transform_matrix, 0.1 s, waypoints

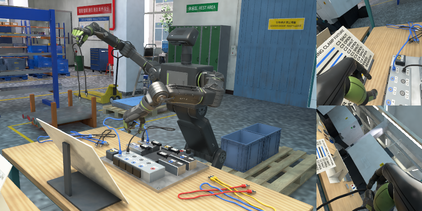R 504 -415 564, 62 13 -77, 59 57 57, 0, tips 17 34 107, 19 50 108, 7 45 63, -10 43 56, -22 42 51. L 605 219 230, -23 -19 -95, -64 77 1, 15, tips 15 -26 124, 15 -68 126, 6 -43 74, -10 -40 66, -21 -39 60. Base. Camera 1358 1113 612, -69 -69 -23, -71 70 3
right matrix: -0.516 0.592 0.619 0.504 0.812 0.567 0.135 -0.415 -0.272 0.573 -0.773 0.564; gripper: 0.000; thumb: 0.017 0.034 0.107; index: 0.019 0.050 0.108; middle: 0.007 0.045 0.063; ring: -0.010 0.043 0.056; little: -0.022 0.042 0.051
left matrix: -0.731 -0.641 -0.233 0.605 -0.613 0.767 -0.188 0.219 0.299 0.006 -0.954 0.230; gripper: 0.015; thumb: 0.015 -0.026 0.124; index: 0.015 -0.068 0.126; middle: 0.006 -0.043 0.074; ring: -0.010 -0.040 0.066; little: -0.021 -0.039 0.060
base: 0.000 0.000 0.000

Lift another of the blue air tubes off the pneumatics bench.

right matrix: -0.516 0.592 0.619 0.504 0.812 0.567 0.135 -0.415 -0.271 0.573 -0.774 0.564; thumb: 0.018 0.041 0.104; index: 0.021 0.042 0.103; little: -0.021 0.041 0.052
left matrix: -0.729 -0.643 -0.233 0.605 -0.612 0.766 -0.198 0.220 0.306 -0.002 -0.952 0.230; gripper: 0.016; thumb: 0.015 -0.026 0.125; middle: 0.006 -0.044 0.074; ring: -0.010 -0.040 0.065
base: -0.001 0.001 0.000
